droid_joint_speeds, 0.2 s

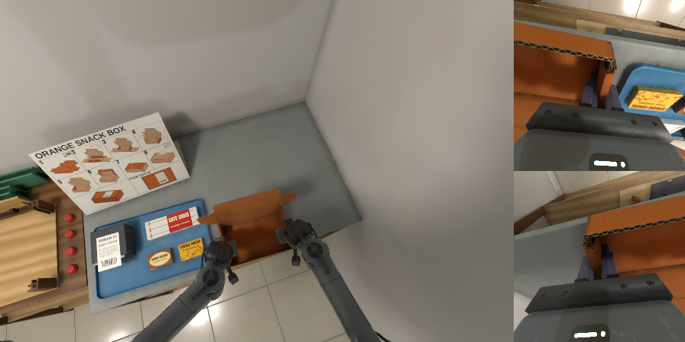R joints 1 9 -36 76 -12 -61 21, 375 -68 23, 16 8 -98, -46 89 0, 13. L joints -21 5 -29 90 29 -61 29, 269 142 23, 15 8 -99, -46 89 0, 13. Torso joints 687. Base. Head 12 68. Camera 216 12 975, 37 8 -93, 21 -98 0

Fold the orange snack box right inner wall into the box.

[0.17, -0.17, 0.00, -0.25, 0.09, -0.03, 0.06, 1.00, 0.16, -0.03, 0.30, -0.09, -0.40, -0.08, -0.09, 1.00, 0.002, 0.000, 0.000, 0.00, 0.00, 0.00]
